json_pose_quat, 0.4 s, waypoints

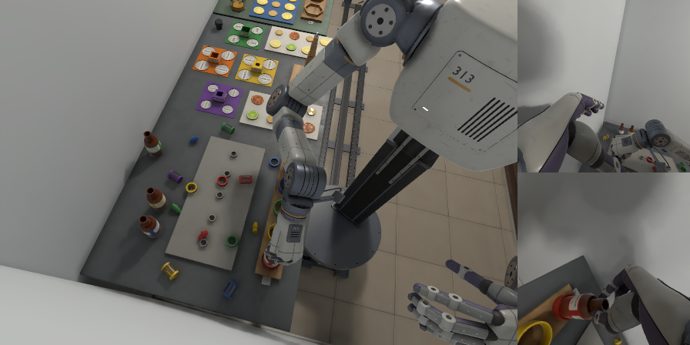R 500 -110 138, 26 -22 -94, 68 73 1, 9, tips 15 29 124, 16 60 126, 6 45 63, -10 43 56, -22 41 51. L 425 113 414, -9 -85 -52, -85 34 -41, 96, tips 15 11 123, 21 -104 125, 4 -104 125, -13 -105 122, -28 -103 103. Base. Camera 662 -72 860, -37 -27 -89, -67 74 5
{"right": {"position": [0.500, -0.110, 0.138], "rotation": [0.165, 0.360, 0.917, -0.057], "gripper": 0.009, "thumb": [0.015, 0.029, 0.124], "index": [0.016, 0.060, 0.126], "middle": [0.006, 0.045, 0.063], "ring": [-0.010, 0.043, 0.056], "little": [-0.022, 0.041, 0.051]}, "left": {"position": [0.425, 0.113, 0.414], "rotation": [0.270, 0.405, -0.772, 0.410], "gripper": 0.096, "thumb": [0.015, 0.011, 0.123], "index": [0.021, -0.104, 0.125], "middle": [0.004, -0.104, 0.125], "ring": [-0.013, -0.105, 0.122], "little": [-0.028, -0.103, 0.103]}, "base": [0.000, 0.000, 0.000]}

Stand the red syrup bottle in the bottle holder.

{"right": {"position": [0.500, -0.109, 0.120], "gripper": 0.000, "thumb": [0.015, 0.030, 0.124], "index": [0.016, 0.059, 0.125], "little": [-0.021, 0.041, 0.052]}, "left": {"index": [0.021, -0.103, 0.125], "middle": [0.004, -0.105, 0.125]}}
